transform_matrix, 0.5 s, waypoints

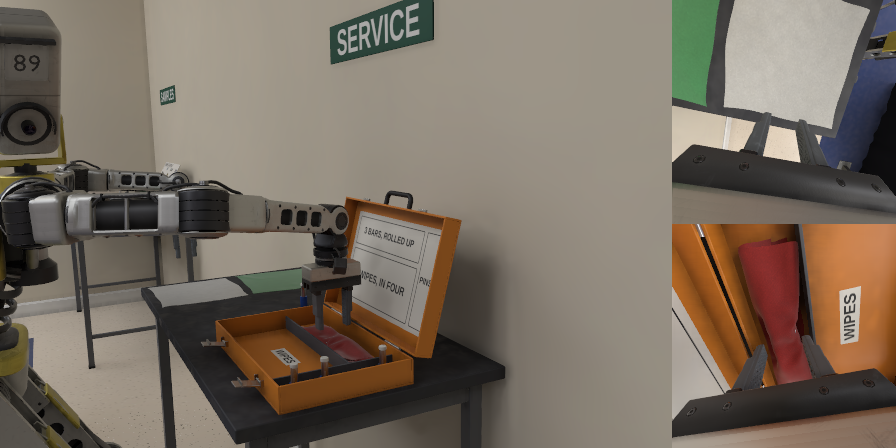R 575 -288 59, 1 0 -100, -100 0 -1, 50. L 432 415 93, 0 -20 -98, -100 0 0, 36. Base. Camera 64 -1391 450, 42 89 -16, 90 -43 -3
right matrix: 0.003 -1.000 0.006 0.575 -1.000 -0.003 -0.003 -0.288 0.003 -0.006 -1.000 0.059; gripper: 0.050
left matrix: -0.003 -1.000 0.000 0.432 -0.979 0.003 -0.204 0.415 0.204 -0.001 -0.979 0.093; gripper: 0.036
base: 0.000 0.000 0.000

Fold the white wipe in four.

right matrix: 0.028 -1.000 0.006 0.563 -1.000 -0.028 -0.002 -0.278 0.002 -0.005 -1.000 0.120; gripper: 0.049
left matrix: -0.003 -1.000 0.001 0.432 -0.979 0.003 -0.204 0.415 0.204 -0.001 -0.979 0.093
